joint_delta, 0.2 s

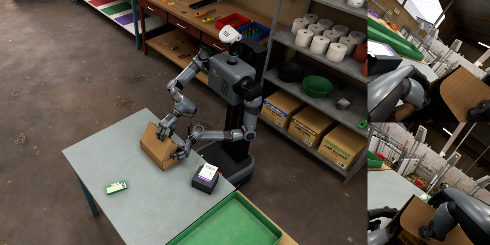R joints 58 13 -54 95 9 -83 68, 617 123 184, 28 11 -95, 95 11 29, 47, tips 17 15 124, 26 79 125, 6 79 124, -13 41 62. L joints 0 13 -25 104 -58 -51 152, 619 193 103, 93 -28 -23, -29 -96 -1, 0, tips 19 -40 123, 24 -56 124, 6 -55 125, -14 -44 56. Torso joints 596. Base. Camera 1178 1164 1450, -39 -60 -70, -83 55 0

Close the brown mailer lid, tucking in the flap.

R500500499494499505501481t500506500i500496500m500496500r500499501 L499499501494500503508501t501481492i499509497m500510495r500501500 B500500500
